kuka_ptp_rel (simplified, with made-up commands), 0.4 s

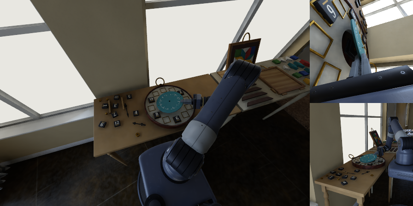R joints 58 66 85 58 90 -65, 409 -201 82, 48 84 -25, 12 22 97, 4. Torso joints 516. Base. Camera 10 130 734, 56 -18 -81, -30 -95 0

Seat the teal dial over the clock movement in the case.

GRIP(17.1)
